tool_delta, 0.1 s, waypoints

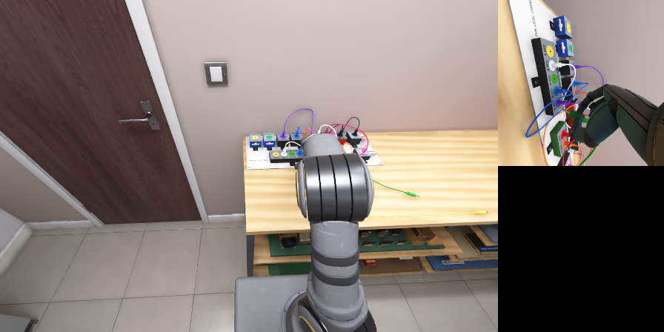R 247 524 571, 55 80 25, -29 -10 95, 2, tips 14 27 91, 17 45 92, 5 38 53. Base. Camera 645, 0 73 68, 100 0 0

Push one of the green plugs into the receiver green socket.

R528572489495465493498t501508496i500492495m500500500 B500500500
